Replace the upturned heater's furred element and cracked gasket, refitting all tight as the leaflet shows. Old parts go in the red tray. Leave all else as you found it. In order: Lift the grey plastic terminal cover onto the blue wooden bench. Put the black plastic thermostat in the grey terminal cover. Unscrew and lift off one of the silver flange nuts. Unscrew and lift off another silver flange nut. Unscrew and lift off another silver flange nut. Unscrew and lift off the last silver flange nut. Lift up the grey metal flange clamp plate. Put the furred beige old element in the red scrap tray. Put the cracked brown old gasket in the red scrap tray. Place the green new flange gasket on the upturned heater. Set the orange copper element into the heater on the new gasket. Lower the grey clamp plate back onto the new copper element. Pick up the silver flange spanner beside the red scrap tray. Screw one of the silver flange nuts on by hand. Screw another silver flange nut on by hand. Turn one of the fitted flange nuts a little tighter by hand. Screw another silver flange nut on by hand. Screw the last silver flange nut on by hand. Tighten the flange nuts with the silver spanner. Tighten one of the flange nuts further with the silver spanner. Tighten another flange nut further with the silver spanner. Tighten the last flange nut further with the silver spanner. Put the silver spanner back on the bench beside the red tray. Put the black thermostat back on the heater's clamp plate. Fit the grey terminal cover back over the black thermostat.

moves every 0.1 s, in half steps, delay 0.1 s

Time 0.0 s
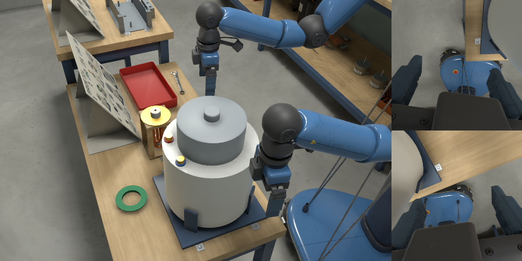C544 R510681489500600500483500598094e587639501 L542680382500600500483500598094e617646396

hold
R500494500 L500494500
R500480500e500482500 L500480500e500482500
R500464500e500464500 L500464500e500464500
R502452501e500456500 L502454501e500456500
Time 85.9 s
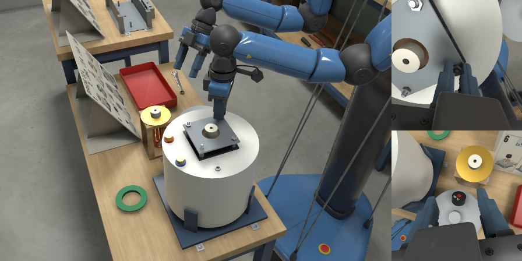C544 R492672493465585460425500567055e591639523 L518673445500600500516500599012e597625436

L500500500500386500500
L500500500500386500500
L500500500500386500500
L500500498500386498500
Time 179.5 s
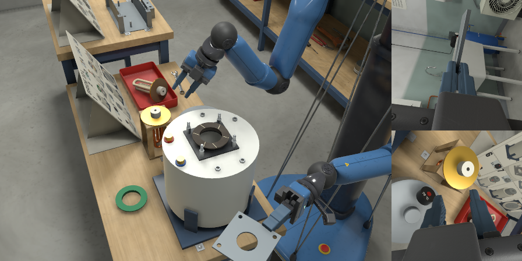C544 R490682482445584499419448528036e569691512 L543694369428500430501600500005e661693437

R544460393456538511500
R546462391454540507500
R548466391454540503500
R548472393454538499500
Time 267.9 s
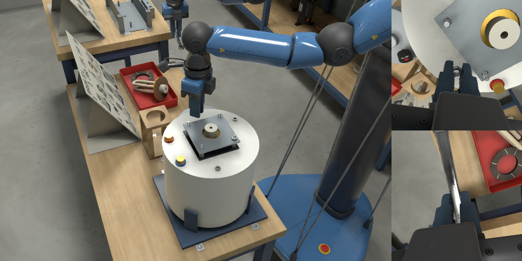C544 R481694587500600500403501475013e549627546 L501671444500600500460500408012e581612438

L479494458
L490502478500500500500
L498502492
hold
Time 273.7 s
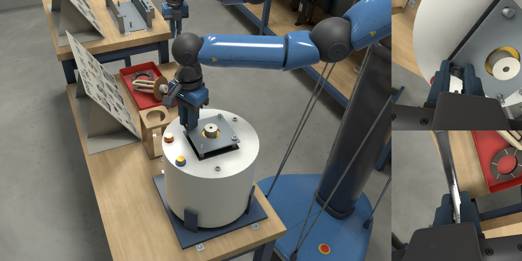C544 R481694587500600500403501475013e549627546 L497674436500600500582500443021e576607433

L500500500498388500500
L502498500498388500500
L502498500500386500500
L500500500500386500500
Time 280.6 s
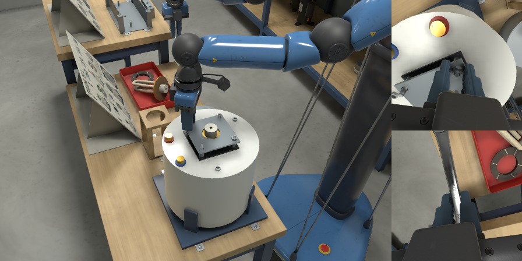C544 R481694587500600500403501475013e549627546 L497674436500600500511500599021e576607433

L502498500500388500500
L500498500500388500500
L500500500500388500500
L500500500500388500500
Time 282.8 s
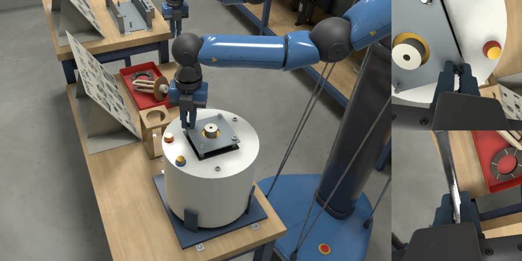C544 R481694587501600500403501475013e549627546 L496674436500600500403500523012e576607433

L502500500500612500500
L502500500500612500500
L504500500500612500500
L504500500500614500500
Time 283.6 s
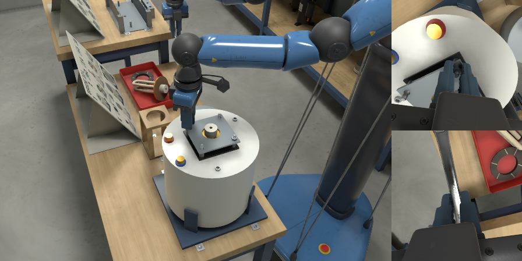C544 R481694587501600500403501475013e549627546 L496674436500600500539500592012e576607433

L504500498500614500500
L504500498500612500500
L504500498500612500500
L502500496500614500500
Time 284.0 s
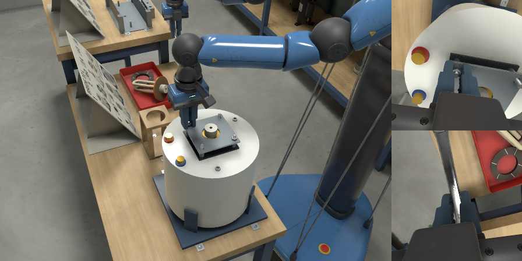C544 R481694587501600500403501475013e549627546 L496674436500600500596500529012e576607433

L502500496500614500500
L502500496500612500500
L502500496500612500500
L502500496500612500500
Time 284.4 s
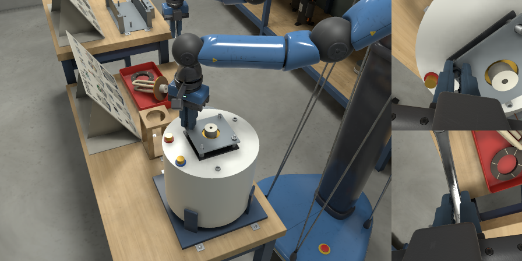C544 R481694587500600500403501475013e549627546 L497674436500600500584500445012e576607433

L500500496500612500500
L500500498500604500500
L500500498500566502500
L500500498500522502510
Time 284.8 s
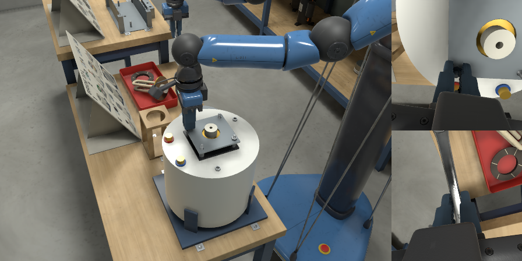C544 R481694587500600500403501475013e549627546 L497674436500600500520500402012e576606433

L500500498500502500509
L500500498500500500500
hold
L500498500500492500500
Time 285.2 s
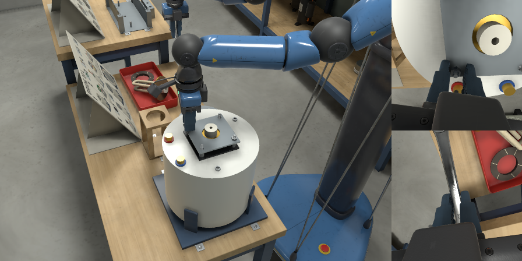C544 R481694587500600500403501475013e549627546 L497675436500600500516500401021e576607433

L500498500500452500500
L500498500500408500500
L500500500500390500500
L502500500500388500500
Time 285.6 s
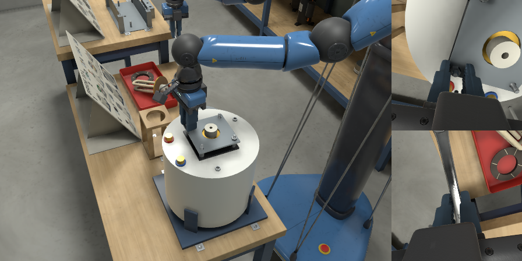C544 R481694587500600500403501475013e549627546 L497674436500600500559500420021e576607433

L502498500498386500500
L500498500498386500500
L500500500500388500500
L500500500500388500500
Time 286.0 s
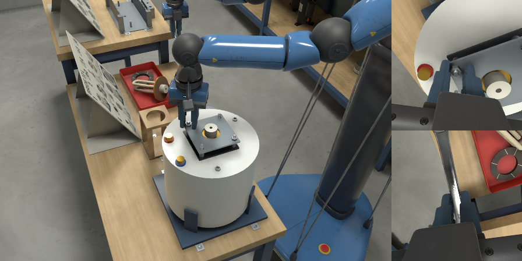C544 R481694587500600500403501475013e549627546 L497674436500600500600500494021e576607433

L502500500500388500500
L502498500500388500500
L502500500500386500500
L500500500500388500500
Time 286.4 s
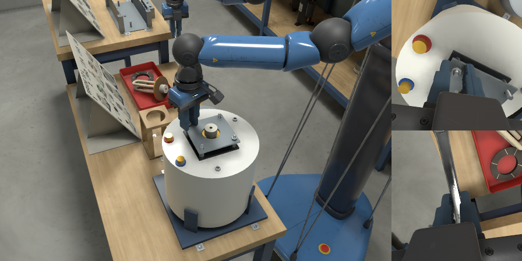C544 R481694587500600500403501475013e549627546 L497674436500600500569500572021e576607433

L500500500500388500500
L500498500500386500500
L500498500500388500500
L500500500500388500500
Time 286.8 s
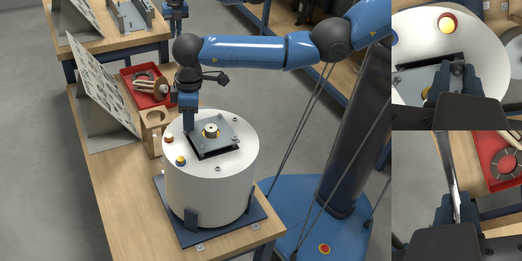C544 R481694587500600500403501475013e549627546 L497674436500600500489500599021e576607433

L502500500500386500500
L502498500500388500500
L500498500500388500500
L500500500500388500500
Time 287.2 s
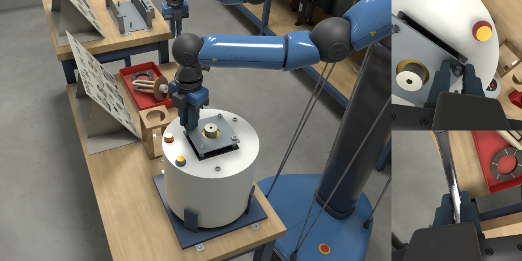C544 R481694587500600500403501475013e549627546 L497674436500600500417500556021e576607433

L500500500500386500500
L500500500500386500500
L500498500500388502500
L500498500500396502479
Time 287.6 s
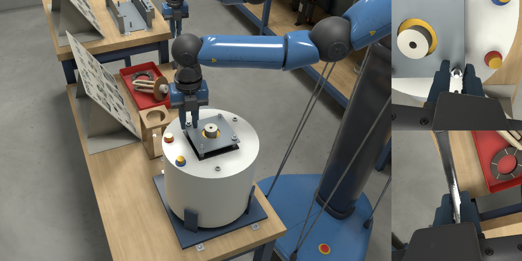C544 R481694587500600500403501475013e549627546 L497674436500600500404500472021e576606433

L502500500500436500500
L502500500500476500500
hold
hold
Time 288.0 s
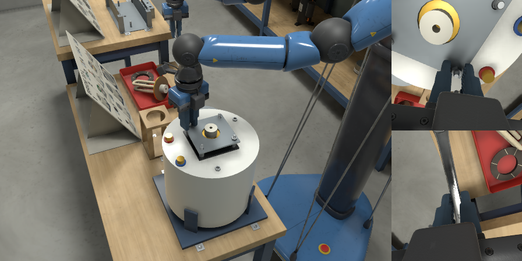C544 R481694587500600500403501475013e549627546 L497674436500600500423500437013e576607433

hold
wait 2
L500500500500548500500
L500500500500598500500
L502500500500612500500
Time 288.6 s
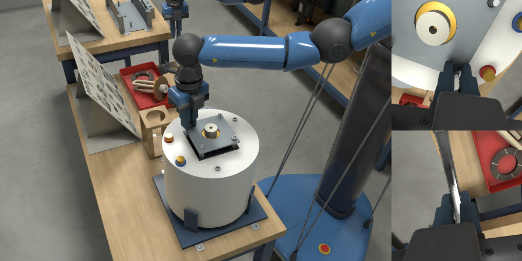C544 R481694587500600500403501475013e549627546 L497674436500600500414500449012e576607433

L502500500500612500500
L502500500500612500500
L502500500500612500500
L502500500500612500500
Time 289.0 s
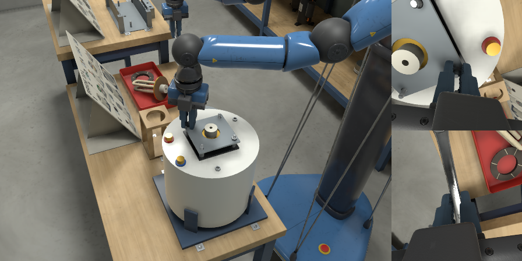C544 R481694587501600500403501475013e549627546 L496674436500600500406500533012e576607433

L502500500500614500500
L504500500500614500500
L504500500500612500500
L504500500500612500500
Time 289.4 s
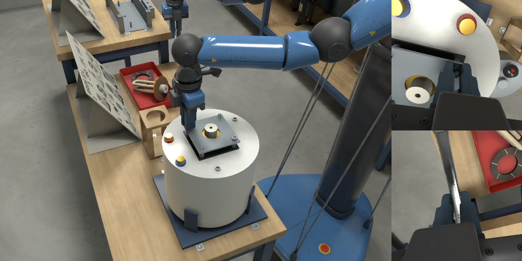C544 R481694587501600500403501475013e549627546 L496674436500600500465500594012e576607433

L504500500500612500500
L504500498500614500500
L504500498500614500500
L504500498500612500500
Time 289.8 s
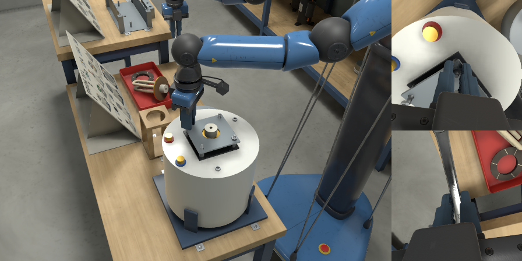C544 R481694587501600500403501475013e549627546 L496675436500600500549500587012e576607433

L504500498500612500500
L504500498500614500500
L502500498500614500500
L502500496500614500500
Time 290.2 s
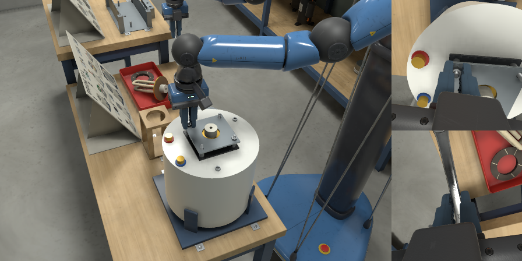C544 R481694587501600500403501475013e549627546 L496675436500600501598500519012e576607433

L502500496500612500500
L502500496500612500500
L502500498500614502500
L502500498500612502500
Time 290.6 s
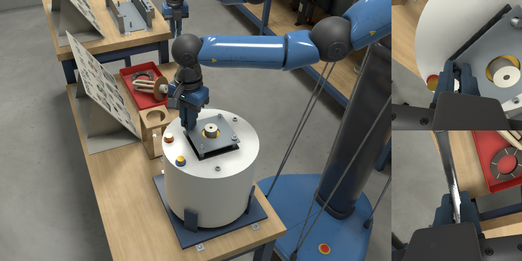C544 R481694587500600500403501475013e549627546 L497675436501600501577500437012e576606433

L500500498500604502500
L500500498500564500500
L500500498500522500510
L500500498500504500509
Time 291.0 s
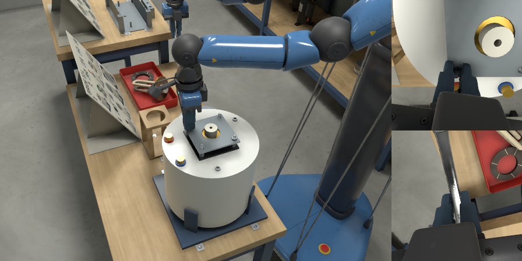C544 R481694587500600500403501475013e549627546 L497675436500600500518500402012e576607433

hold
hold
L500498500500492502500
L500498500500450500500
